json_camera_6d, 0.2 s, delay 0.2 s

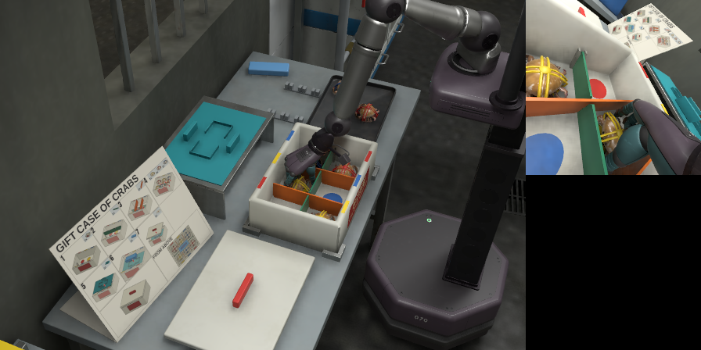R 104 33 1996, -5 66 75, -91 28 -30, 62, tips 15 -5 125, 15 99 126, 6 45 63, -10 43 56, -22 42 51. Base. Camera 1429, 0 -73 -69
{"arm": {"position": [0.104, 0.033, 1.996], "rotation": [0.408, 0.697, -0.590, -0.912, 0.276, -0.304], "gripper": 0.062, "thumb": [0.015, -0.005, 0.125], "index": [0.015, 0.099, 0.126], "middle": [0.006, 0.045, 0.063], "ring": [-0.010, 0.043, 0.056], "little": [-0.022, 0.042, 0.051]}, "base": [0.000, 0.000, 0.000]}

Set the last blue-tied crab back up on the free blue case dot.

{"arm": {"position": [0.104, 0.009, 1.975], "rotation": [0.407, 0.697, -0.590, -0.912, 0.276, -0.304], "gripper": 0.060, "thumb": [0.015, -0.004, 0.125], "index": [0.015, 0.097, 0.126], "middle": [0.006, 0.044, 0.063], "ring": [-0.011, 0.042, 0.056], "little": [-0.021, 0.042, 0.051]}, "base": [0.000, 0.000, 0.000]}
